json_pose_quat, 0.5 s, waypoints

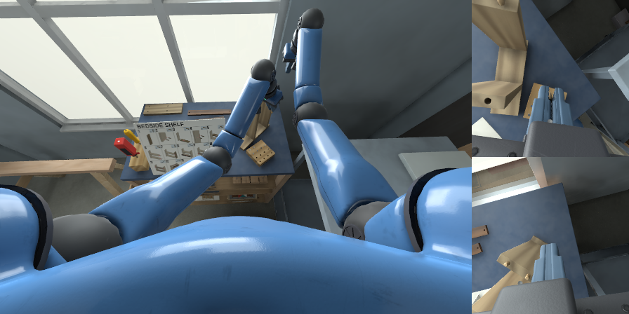R 794 -275 1221, 37 -2 -93, -6 -100 0, 0. L 614 -187 1161, 24 -35 -90, -73 -68 7, 6. Base. Head -2 62. Camera 95 -2 1677, 47 -2 -88, -4 -100 0
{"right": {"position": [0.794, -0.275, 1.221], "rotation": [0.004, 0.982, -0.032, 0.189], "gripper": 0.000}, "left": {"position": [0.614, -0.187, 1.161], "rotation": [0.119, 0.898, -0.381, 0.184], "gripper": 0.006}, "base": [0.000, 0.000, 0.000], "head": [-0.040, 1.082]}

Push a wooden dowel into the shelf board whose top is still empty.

{"right": {"position": [0.794, -0.276, 1.220]}, "left": {"position": [0.658, -0.139, 1.184], "rotation": [0.070, 0.940, -0.305, 0.138], "gripper": 0.000}}
